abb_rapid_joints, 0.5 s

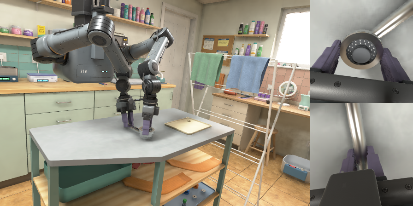R joints 111 -12 -117 117 -66 -10 -138, 343 46 20, 34 -3 -94, -10 -100 0, 24. L joints 116 4 -131 95 -49 23 -147, 486 33 44, 0 0 -100, -55 83 0, 74. Torso joints 604. Base. Camera 1055 -629 380, -62 75 -23, 76 65 10
T_ROB_R: MoveAbsJ [110.7,-12.2,-117.3,116.5,-66.3,-10.2,-138.3], vmax, fine, tool0;
T_ROB_R: g_MoveTo 23.9;
T_ROB_L: MoveAbsJ [115.6,3.9,-131.3,94.7,-49.0,22.6,-146.7], vmax, fine, tool0;
T_ROB_L: g_MoveTo 74.0;
Set_torso [603.8];
Set_base [0.0,0.0,0.0];

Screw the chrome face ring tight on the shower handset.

T_ROB_R: MoveAbsJ [110.9,-11.9,-117.3,116.8,-66.1,-10.4,-139.3], vmax, fine, tool0;
T_ROB_R: g_MoveTo 51.9;
T_ROB_L: MoveAbsJ [115.8,3.9,-131.6,94.9,-48.6,22.6,-148.5], vmax, fine, tool0;
T_ROB_L: g_MoveTo 92.0;
